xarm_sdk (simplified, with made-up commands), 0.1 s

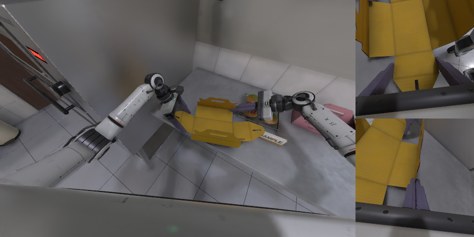R 589 -253 47, 35 71 -62, 92 -13 37, 1. L 505 -7 24, -8 -52 -85, -99 15 0, 111. Base. Camera 144 6 524, 60 5 -80, 8 -100 0
right.set_servo_cartesian([589.1, -253.0, 47.1, 148.9, -44.0, 104.9])
right.set_gripper_position(5)
left.set_servo_cartesian([505.5, -6.7, 24.0, -179.8, -32.0, -98.6])
left.set_gripper_position(737)
base.move(0.0, 0.0, 0.0)

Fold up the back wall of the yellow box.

right.set_servo_cartesian([570.5, -249.0, 66.5, 138.1, -38.9, 111.5])
right.set_gripper_position(0)
left.set_servo_cartesian([506.2, -8.1, 23.6, -180.0, -32.0, -97.6])
left.set_gripper_position(718)
